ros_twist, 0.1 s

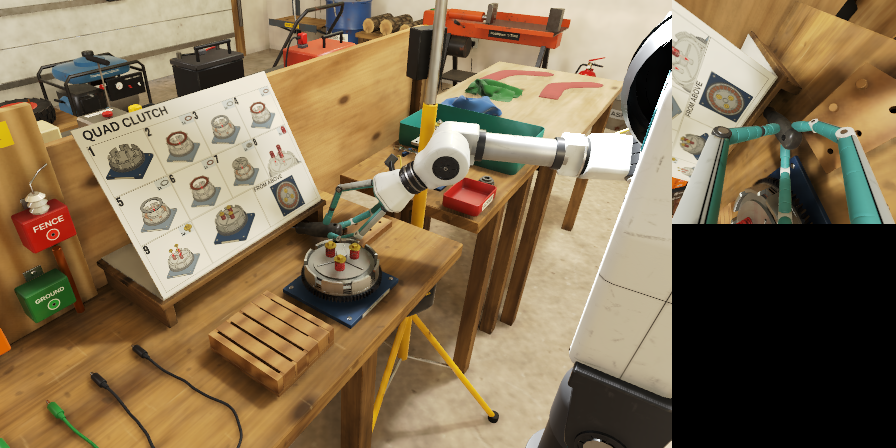R 552 -285 30, 72 23 -65, -64 -12 -76, 22, tips 0 -13 198, 16 10 199, -16 12 199. Base. Camera 59 414 591, 48 -69 -54, -82 -57 0

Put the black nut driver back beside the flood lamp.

twist: {linear: {x: 0.023, y: 0.006, z: -0.008}, angular: {x: -0.05, y: -0.03, z: -0.05}}
gripper: {position: 0.027}
thumb: {thumb_x: 0.000, thumb_y: 0.000, thumb_z: 0.000}
index: {index_x: 0.000, index_y: 0.000, index_z: 0.000}
middle: {middle_x: 0.000, middle_y: 0.000, middle_z: 0.000}
cmd_vel: {linear: {x: 0.000, y: 0.000}, angular: {z: 0.00}}
